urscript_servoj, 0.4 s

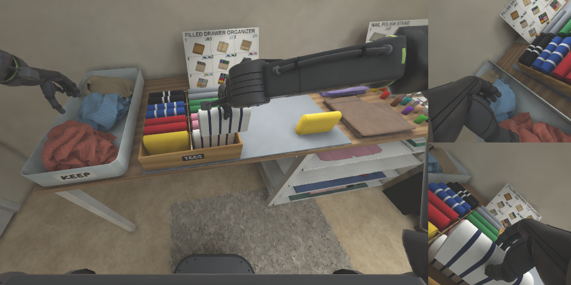R joints 117 30 -109 120 58 -69 91, 512 -28 236, 19 2 -98, 97 16 19, 32, tips 13 15 105, 18 59 105, 3 60 105, -11 59 102, -23 56 92. L joints 117 80 -103 101 83 -68 22, 519 422 261, 0 0 -100, -100 0 0, 63, tips 13 -1 104, 17 -77 105, 3 -77 105, -11 -77 102, -22 -76 91. Torso joints 676. Base. Head 0 50. Camera 131 2 546, 64 0 -77, 0 -100 0
servoj([2.0413, 0.5239, -1.9030, 2.0900, 1.0102, -1.1972, 1.5861]) # right
rq_move(155) # right
set_thumb([0.013, 0.015, 0.105]) # right
set_index([0.018, 0.059, 0.105]) # right
set_middle([0.003, 0.060, 0.105]) # right
set_ring([-0.011, 0.059, 0.102]) # right
set_little([-0.023, 0.056, 0.092]) # right
servoj([2.0467, 1.4013, -1.8004, 1.7651, 1.4549, -1.1856, 0.3884]) # left
rq_move(54) # left
set_thumb([0.013, -0.001, 0.104]) # left
set_index([0.017, -0.077, 0.105]) # left
set_middle([0.003, -0.077, 0.105]) # left
set_ring([-0.011, -0.077, 0.102]) # left
set_little([-0.022, -0.076, 0.091]) # left
set_torso([0.676])
set_base([0.000, 0.000, 0.0000])
set_head([0.0006, 0.8792])

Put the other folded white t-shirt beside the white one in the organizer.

servoj([2.0088, 0.4392, -1.9033, 2.0675, 0.9758, -1.2174, 1.6563]) # right
rq_move(201) # right
set_thumb([0.012, 0.029, 0.102]) # right
set_index([0.018, 0.052, 0.104]) # right
set_middle([0.003, 0.056, 0.104]) # right
set_ring([-0.011, 0.057, 0.101]) # right
servoj([2.0463, 1.4021, -1.8007, 1.7675, 1.4544, -1.1849, 0.3901]) # left
set_ring([-0.011, -0.078, 0.102]) # left
set_little([-0.023, -0.079, 0.090]) # left
set_base([0.000, 0.000, -0.0002])
